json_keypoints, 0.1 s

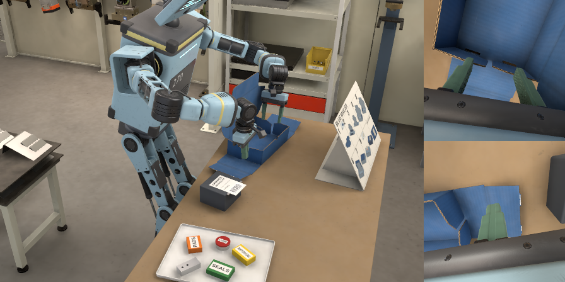R 473 -248 103, 2 7 -100, -14 -99 -7, 0. L 476 117 84, -1 -25 -97, -99 10 -2, 66. Base. Camera 961 -1820 1148, -32 80 -51, 93 37 0
{"right": {"points": [470.0, -257.0, 223.1, 474.4, -238.6, 104.2, 471.6, -258.3, 102.7]}, "left": {"points": [477.3, 146.9, 200.5, 433.5, 121.2, 83.6, 518.8, 112.7, 84.9]}, "base": [0.0, 0.0, 0.000]}

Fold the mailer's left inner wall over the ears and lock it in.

{"right": {"points": [443.6, -294.8, 202.5, 443.7, -284.6, 82.5, 441.1, -304.5, 82.5]}, "left": {"points": [478.1, 146.6, 192.8, 433.6, 121.4, 76.1, 519.2, 112.9, 76.9]}}
